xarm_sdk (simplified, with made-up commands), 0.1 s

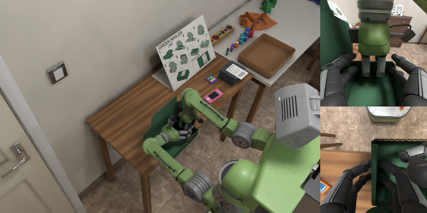R 523 -119 814, 0 -2 -100, -7 100 -2, 3, tips 18 -7 148, 18 11 144, -18 10 144, -18 -9 146. L 521 -79 878, 1 -96 -28, -100 -2 1, 82, tips 18 49 146, 18 -49 147, -18 -49 147, -18 49 146. Base. Camera -10 659 2182, 42 -45 -79, -72 -69 0
right.set_servo_cartesian([523.2, -119.3, 813.9, -178.6, 0.0, -176.2])
right.set_gripper_position(18)
right.move_thumb(18.3, -7.2, 147.6)
right.move_index(18.4, 11.4, 144.1)
right.move_middle(-18.4, 10.1, 143.7)
right.move_ring(-18.4, -8.7, 146.2)
left.set_servo_cartesian([520.9, -79.2, 877.6, 177.4, -73.8, -86.6])
left.set_gripper_position(549)
left.move_thumb(18.4, 48.9, 146.3)
left.move_index(18.4, -48.6, 146.5)
left.move_middle(-18.4, -48.6, 146.7)
left.move_ring(-18.4, 48.7, 146.4)
base.move(0.0, 0.0, 0.0)

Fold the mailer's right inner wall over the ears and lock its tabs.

right.set_servo_cartesian([522.6, -119.1, 814.4, -178.8, 0.0, -176.1])
right.set_gripper_position(2)
right.move_thumb(17.8, 18.1, 133.4)
right.move_index(19.4, -19.6, 126.0)
right.move_middle(-17.4, -19.7, 126.8)
right.move_ring(-17.4, 21.5, 127.9)
left.set_servo_cartesian([521.2, -103.2, 876.0, 178.4, -73.7, -87.4])
left.set_gripper_position(551)
left.move_thumb(18.4, 49.2, 146.3)
left.move_index(18.4, -48.9, 146.5)
left.move_middle(-18.4, -49.4, 146.6)
left.move_ring(-18.4, 49.0, 146.4)
base.move(0.0, 0.1, 0.0)
